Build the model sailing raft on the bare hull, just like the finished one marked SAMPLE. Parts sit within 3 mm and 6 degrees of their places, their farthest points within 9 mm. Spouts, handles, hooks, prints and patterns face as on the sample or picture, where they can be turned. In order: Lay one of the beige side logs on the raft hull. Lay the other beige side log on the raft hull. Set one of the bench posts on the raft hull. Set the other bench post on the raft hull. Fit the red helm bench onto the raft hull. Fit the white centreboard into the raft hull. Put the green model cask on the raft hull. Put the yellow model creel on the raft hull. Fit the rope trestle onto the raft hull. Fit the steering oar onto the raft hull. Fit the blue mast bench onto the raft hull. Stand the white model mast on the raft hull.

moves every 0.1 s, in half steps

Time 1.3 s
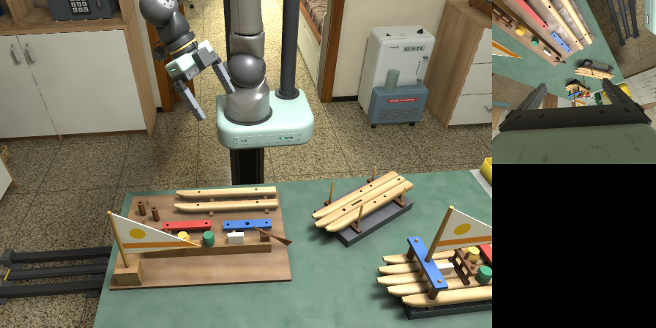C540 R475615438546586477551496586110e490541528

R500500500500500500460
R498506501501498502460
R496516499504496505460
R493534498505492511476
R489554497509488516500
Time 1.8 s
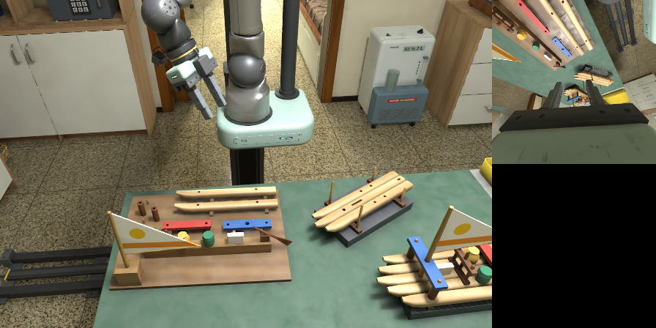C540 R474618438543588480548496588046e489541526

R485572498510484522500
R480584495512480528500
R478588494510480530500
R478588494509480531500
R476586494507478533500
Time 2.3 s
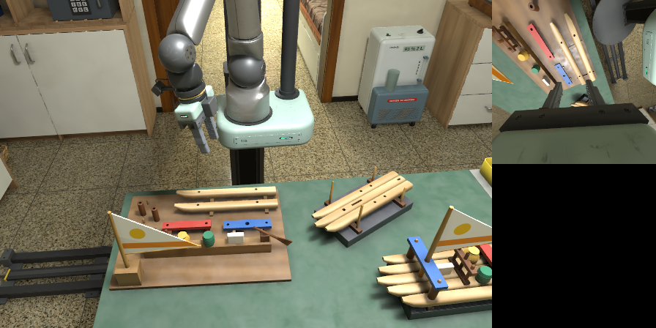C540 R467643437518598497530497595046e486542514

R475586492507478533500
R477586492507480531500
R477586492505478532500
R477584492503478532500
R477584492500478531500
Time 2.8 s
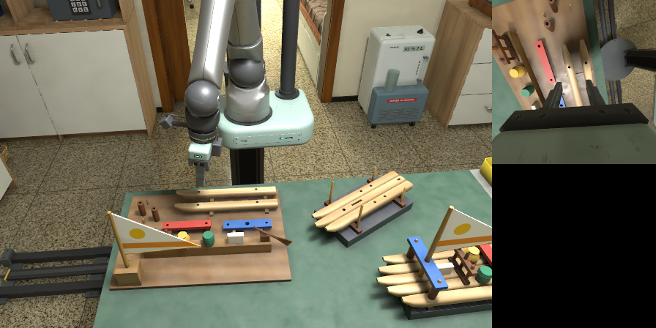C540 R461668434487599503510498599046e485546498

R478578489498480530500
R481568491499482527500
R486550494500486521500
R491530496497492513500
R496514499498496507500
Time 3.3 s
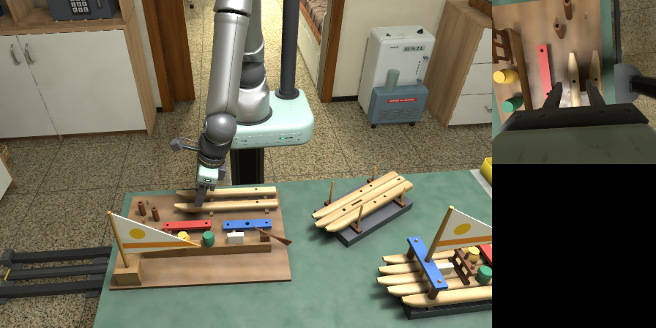C540 R457682433469595499497500600046e489552484

R498506501
hold
R500500500
hold
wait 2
R498508501
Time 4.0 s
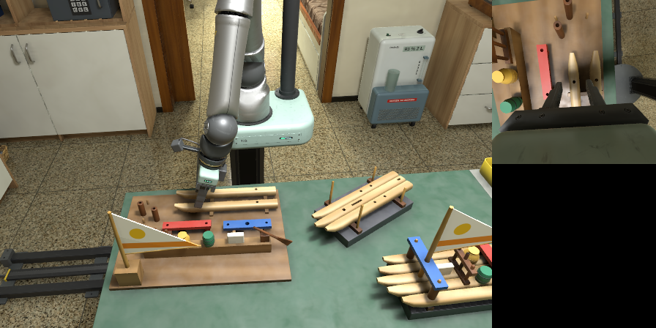C540 R457682433468595499496500600046e490553484

R496518499501500502500
R498530499
R500536500
R500530500
R500520500
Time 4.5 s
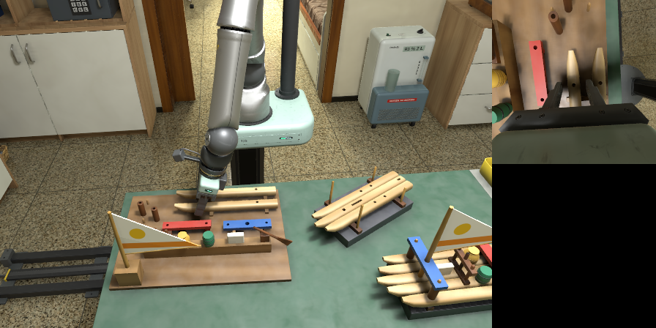C540 R456690433467595499497500600046e491557477

R500510500
hold
hold
R500500500500500500465
hold
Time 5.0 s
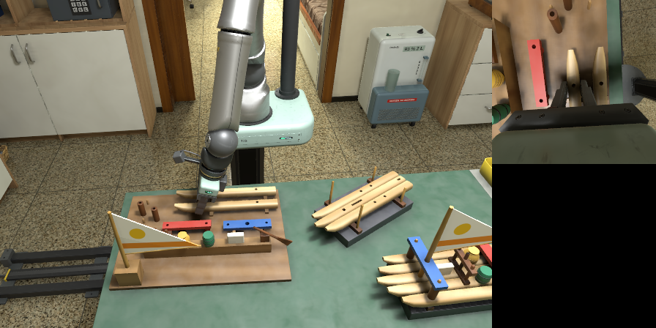C540 R456691433467595499496500600023e492557476

hold
hold
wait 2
R500490500
R502476499
R511462501
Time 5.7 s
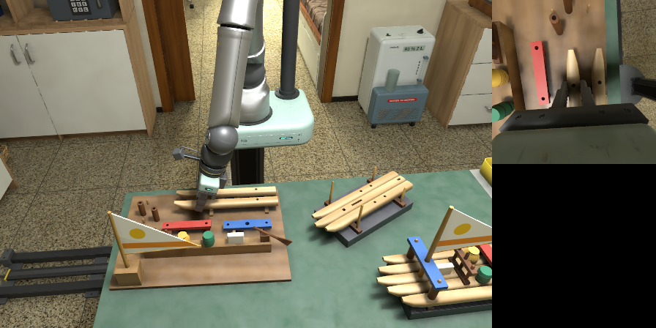C540 R457687433467594499496500600023e491556478

R523452500500496500500
R539454499500492500500
R556462499502490499500e507480540
R576466498502488499500
R591466498499486498500
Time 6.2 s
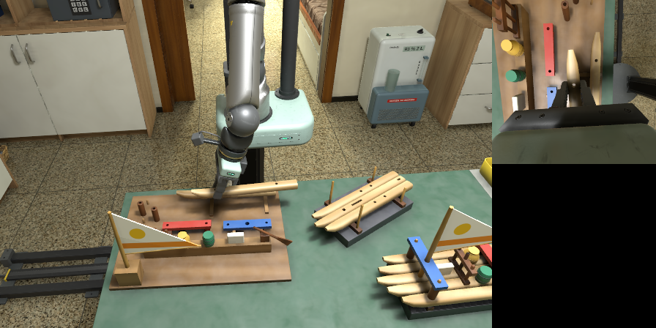C540 R469677432467595497489499599023e494550489

R601470499499484498500
R603472498500482500500
R605474496500482500500
R605474498500482500500
R603476498500482500500
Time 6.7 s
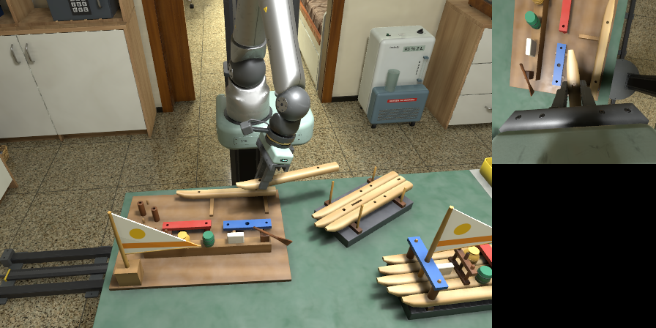C540 R501668431469594490471500596023e501547497

R603476498501482498500
R605474498501482498500
R605474498500482500500
R605476498500482500500
R601478497499482498500
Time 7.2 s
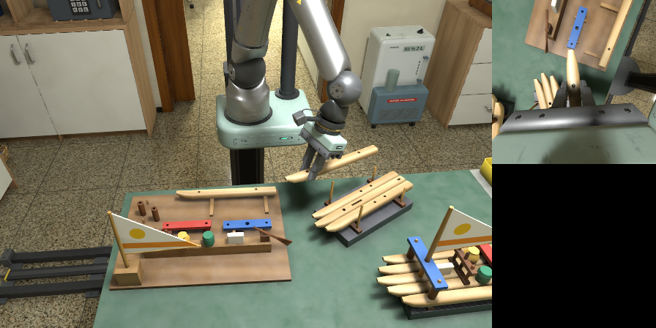C540 R527662431471595486456500590023e508548498

R591486498499484498500
R577496499500486500500
R551506498
R525512499500496500500
R510510499
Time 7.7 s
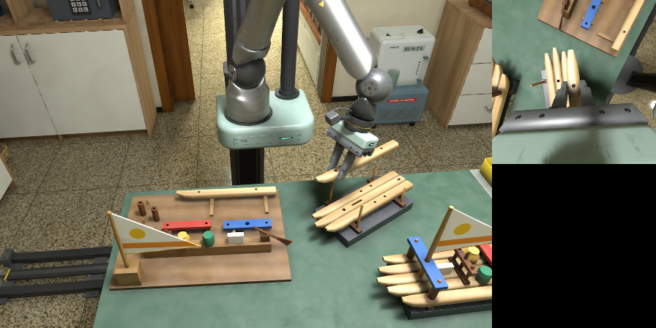C540 R545662430472595483447500585023e514551495

hold
hold
R498500501
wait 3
R498502501
R498506501
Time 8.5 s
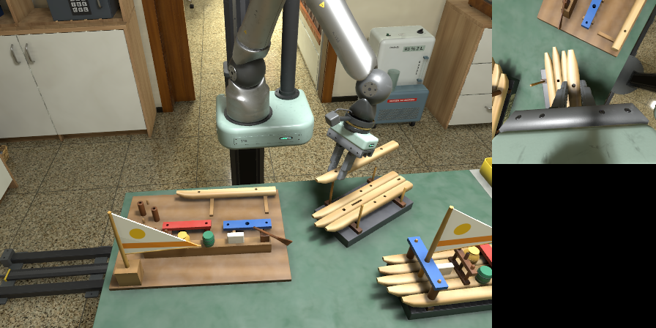C540 R545662430473595483447500585023e514551494

R498508499
R496508499
R496510501
R498510501
R500510500
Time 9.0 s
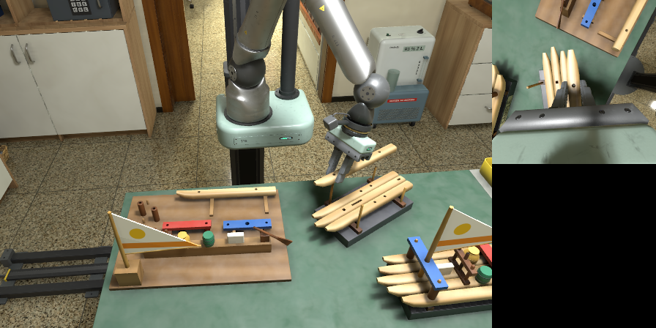C540 R544665430473595483447500585023e515551493

R500510500
R500510500
R500510500
R500512500
R498512501
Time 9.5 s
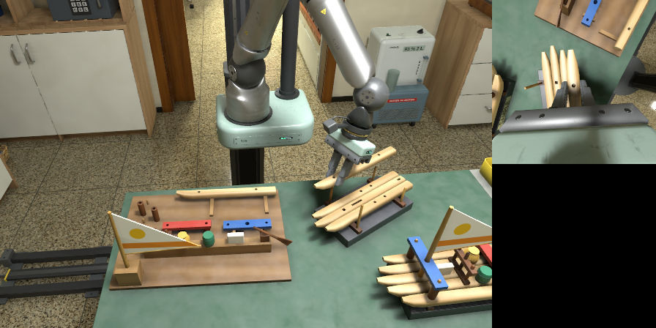C540 R544667430473595482447500585023e516552492

R498512501
hold
hold
hold
R498514501e499504488
R498524501
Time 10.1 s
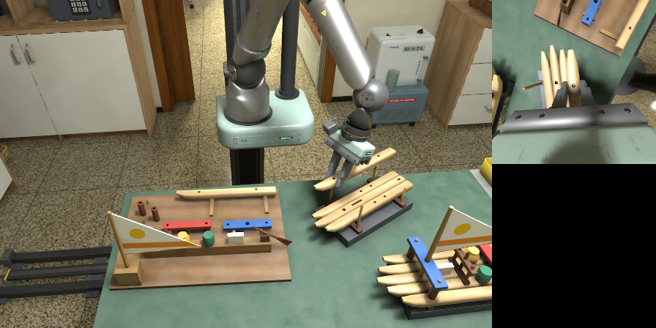C540 R544668430473595482447500585023e516552491

R498532501
R499534502
R498536501
R498536501
R498530501
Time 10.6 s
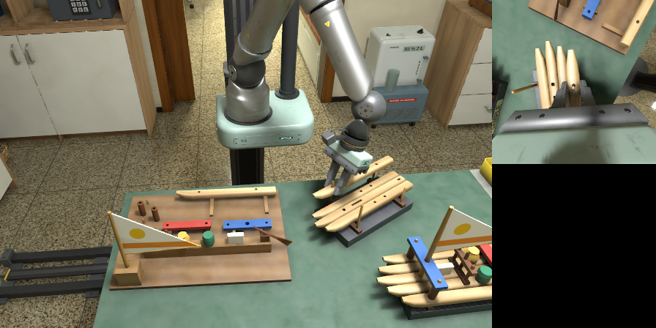C540 R544676430473595482447500585023e519555488

R498524501502500499511
hold
R500508500
hold
R500498500
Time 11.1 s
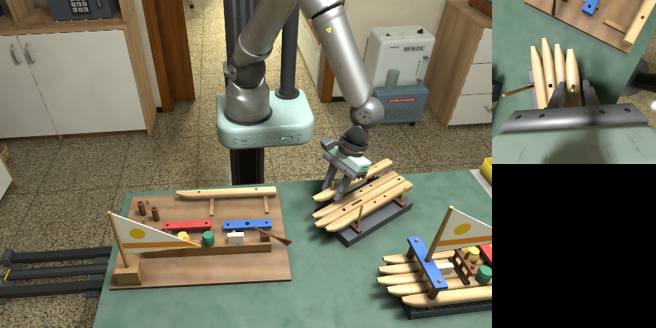C540 R544679430473595483447500585034e520556486

R500488500
R503476503
R520464511
R537462523
R563474541
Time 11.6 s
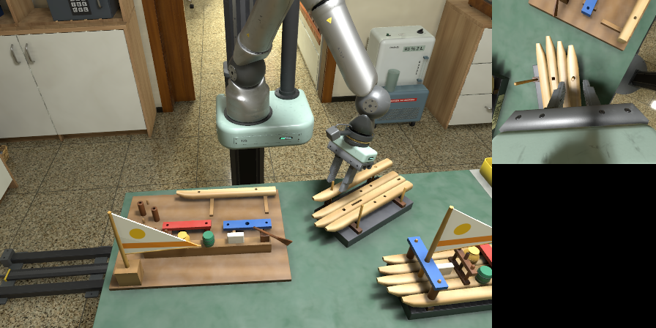C540 R548672433473595483447500585034e519554490

R581488552500500500477
R588496556
R586500557
R575504548
R558508536
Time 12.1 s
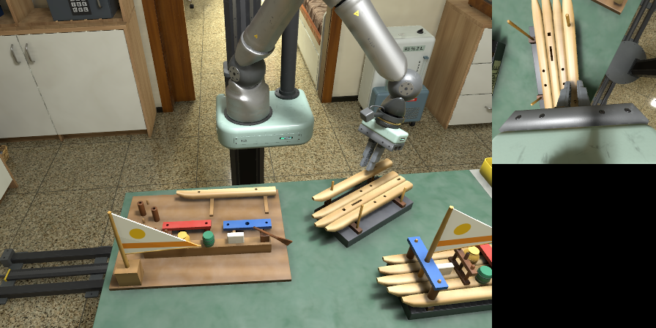C540 R571670447473595483447500585011e528556493

R533514520
R513520509
R502522501
R500522500
R501526502
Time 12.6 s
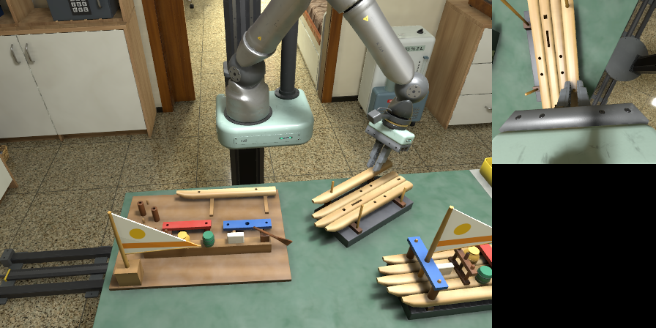C540 R575675450473595483447500585011e532559493

R500528500e506512486
R500526500
R500526500
R500526500
R500524500
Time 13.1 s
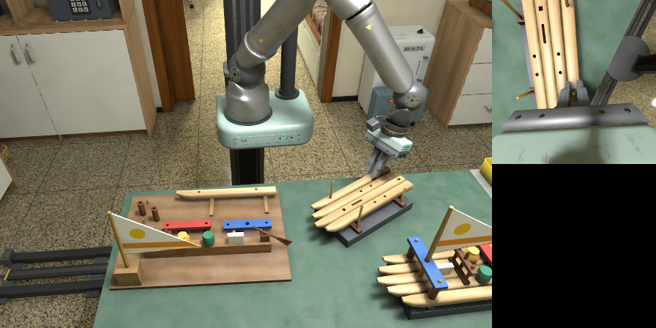C540 R575681450473595483447500585011e535561490

hold
hold
R498504501
R498496501
R498486501
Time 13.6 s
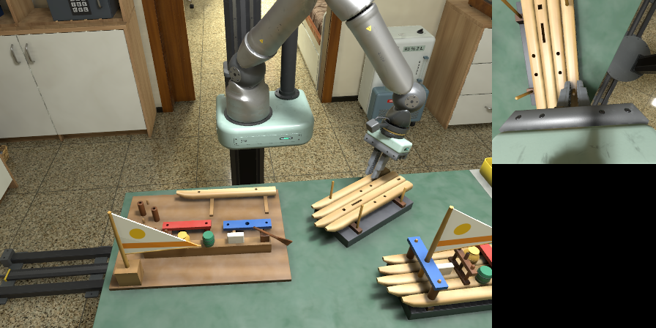C540 R575680450473595483447500585011e535561490

R500476500
R500464500
R496456499500500500535
R483462499500502500500
R466476499500504500500
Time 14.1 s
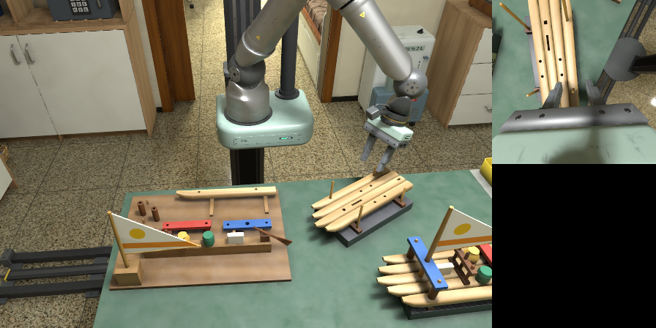C540 R573671450473595483447500585046e530557494

R441490496500508500500
R415500494500512500500
R401506494500512500500
R397510495500512500500
R395512496500514500500
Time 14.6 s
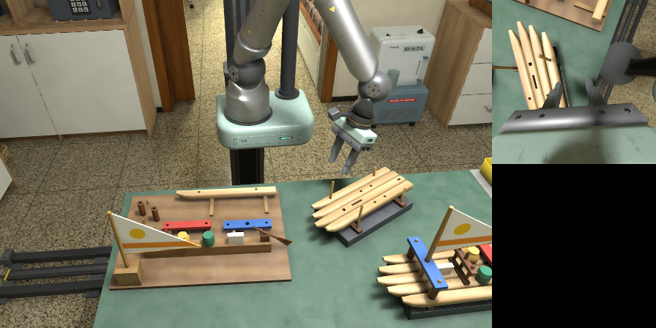C540 R548672449472595486457500590046e519551498

R395512496500514500500
R395512496500514500500
R395512494501514502500
R395512494501514502500
R395512494500514500500
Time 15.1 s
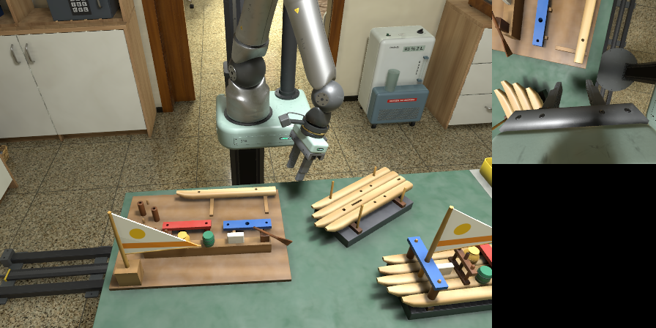C540 R519675448470595490470500595046e509548500

R395512494500512500500
R396512493500512500500
R397512495500514500500
R395512496500514500500
R395512494500514500500
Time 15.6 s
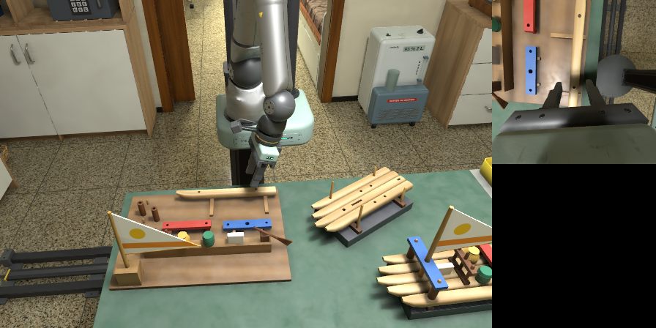C540 R489679446470595494482500598046e501547499

R395512496500514500500e466504481
R395510496501512502500
R397510495501512502500
R409510494500512500500
R424508496500510500500
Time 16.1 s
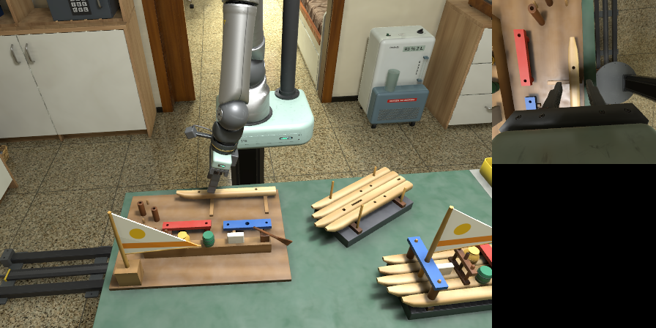C540 R464681445469595498493500600046e492548493

R448506498500506500500
R470504498500504500500
R485500498
R496500499
hold
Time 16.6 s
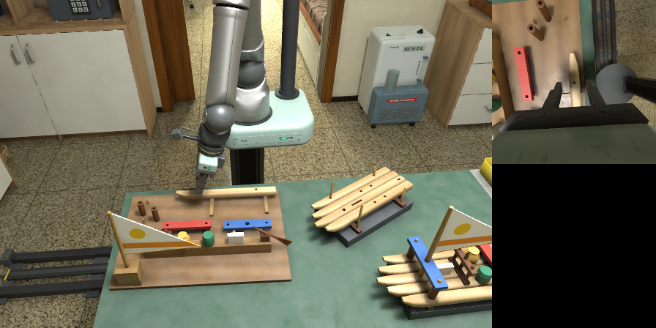C540 R456682445470595499496499600046e489549490

hold
hold
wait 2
R498508501499500502500
R498518501
R500530500
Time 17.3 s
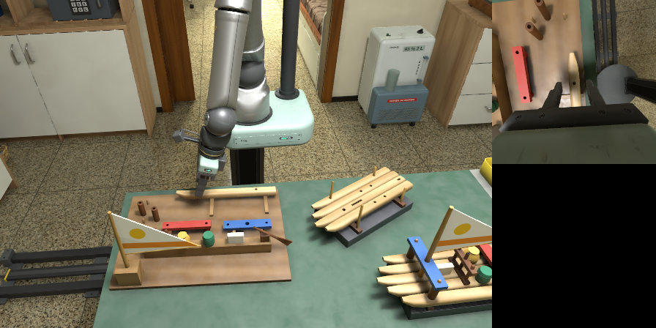C540 R456685445468595499497500600046e490550488

R498536501
R500530500
R500520500
R501510502
hold
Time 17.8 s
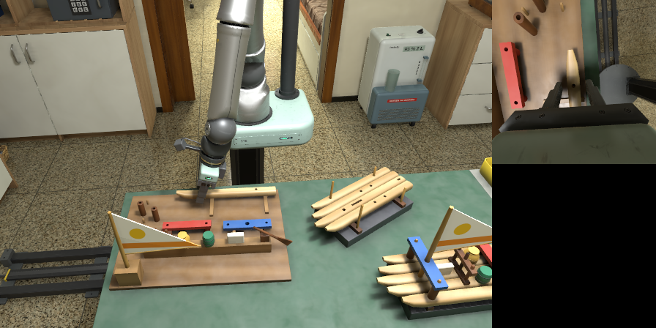C540 R456691445468595499496500600046e492554481

hold
R500500500500500500465
hold
hold
hold
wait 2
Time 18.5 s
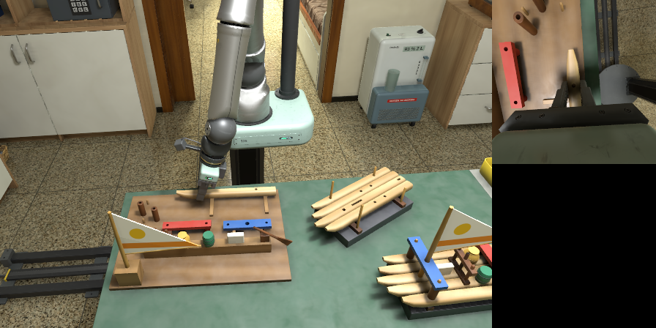C540 R456691445468595499496500600023e492554481

R500490500
R502478499
R508466498
R517458493500498500500
R534452488500494500500
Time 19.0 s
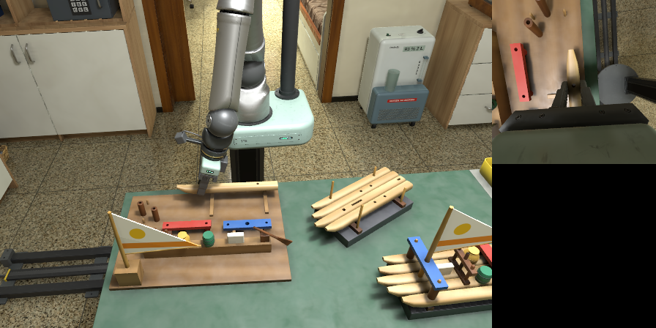C540 R458684444468595498496500600023e491550489

R553450481500492500500
R570448474500490500500
R579446472500490500500
R585450470500488500500
R589454469500486500500
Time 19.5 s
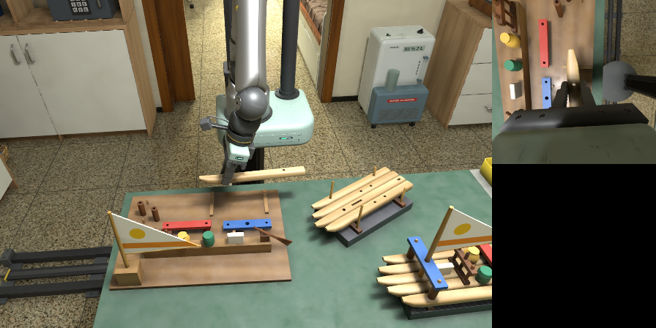C540 R477670438468595495486501599023e495546500

R589460469502486499500
R591464469499486498500
R592470466499486498500
R595476467500486500500
R596482465500486500500
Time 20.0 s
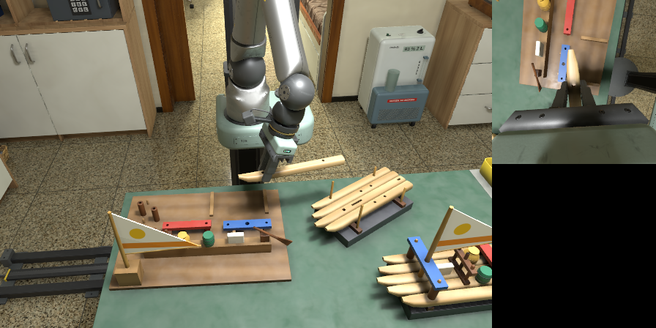C540 R502660428469595491473500596023e501546500

R596486465500486500500e522512469
R599492466500486500500
R597498467500486500500
R599502466499486498500
R598506464499484498500
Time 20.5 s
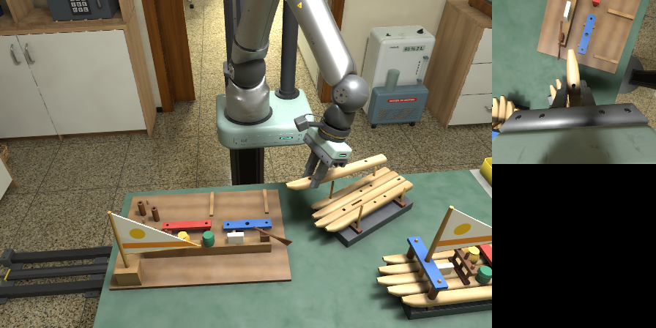C540 R530658419471595487460500592023e509551490

R596512465500484500500
R595516467500486500500
R583516471500488500500
R568514475499490498500
R547512483499492498500
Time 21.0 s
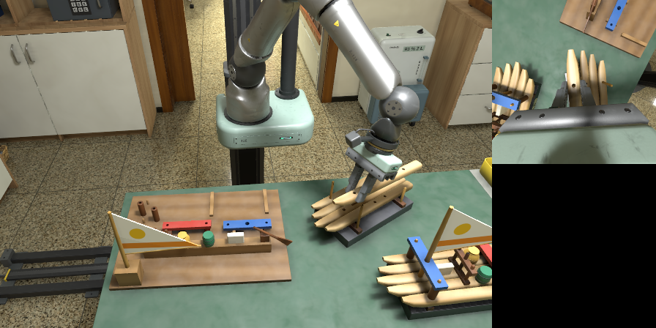C540 R553662410473595484449500586023e521560480

R528508490
hold
R502500499
hold
hold
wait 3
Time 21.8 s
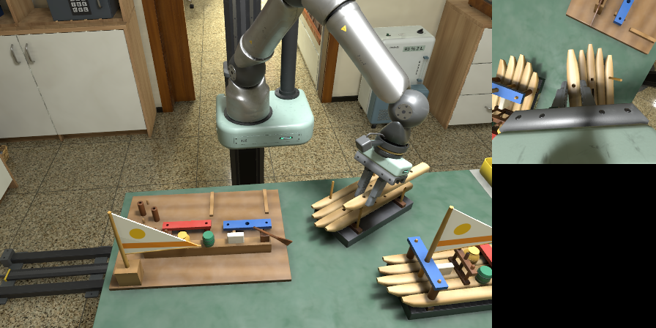C540 R557663409473595483447500585023e523562479

R501502502500498500500
R502506501
R502508501500498500500
R501510502500498500500
R501510502
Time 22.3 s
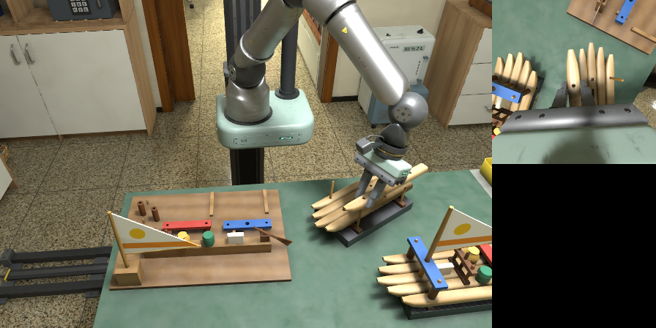C540 R557665409473595483446500584023e523562478

R500510500
R500510500
R500510500
R500512500
R500514500
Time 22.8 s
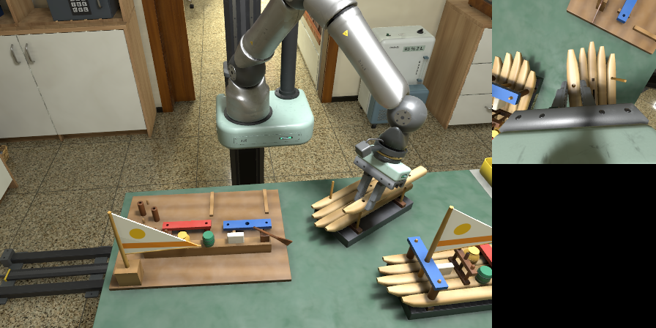C540 R557667409473595483446500584023e524563478

hold
hold
R498508501
hold
hold
R500514500
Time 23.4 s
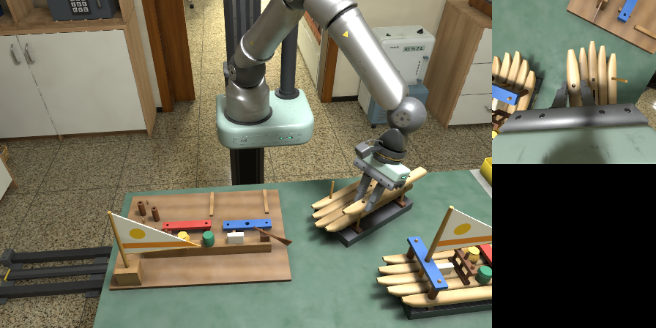C540 R557668409473595482446500584023e524563477

R500524500
R500532500
R498536501
R498538501
R498536501
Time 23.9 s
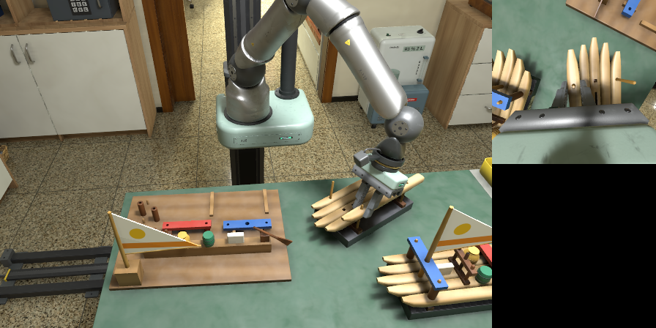C540 R557674409473595482446500584023e526566475

R499532502
R499526502500500500511
R498518501
R499504498
R502488499
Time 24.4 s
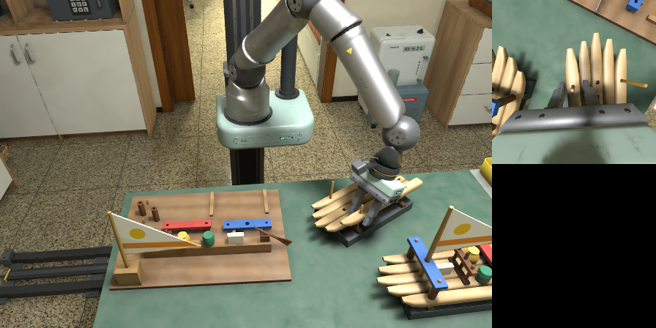C540 R557679409473595482446500584034e527567474

R505476503
R518464512e493488510
R538460525
R561474541
R583488554500500500477
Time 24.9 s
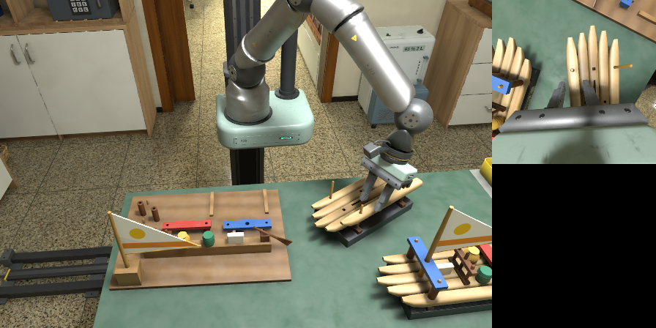C540 R563671413473595482446501584034e528565478

R591496558
R586500555
R573506546
R556510536
R531514522
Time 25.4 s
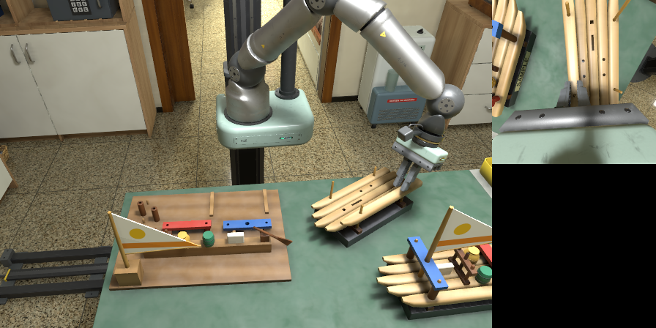C540 R587671428473595482446500584011e539568482

R513520509
R502522499
R500522500
R500528500
R500530500
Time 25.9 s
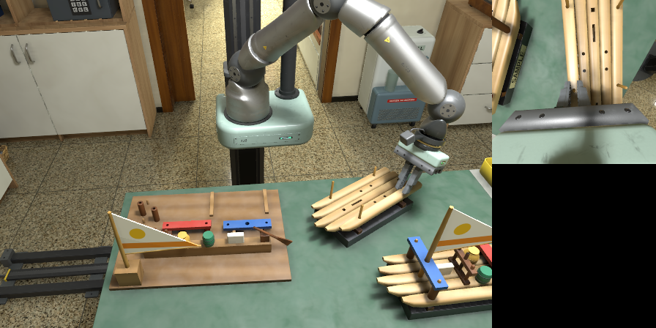C540 R588676429473595482446501584011e541571481

R500530500
R501530502
R499528502
R498524501
R500518500
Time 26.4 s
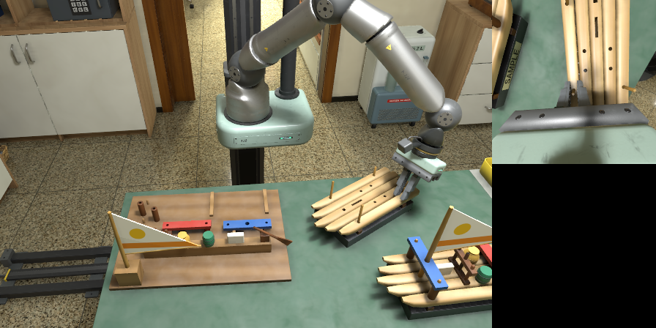C540 R589681429473595482446501584011e543573480

R500516500
hold
R500516500502500499500
hold
R500508500
R500498500e492500494
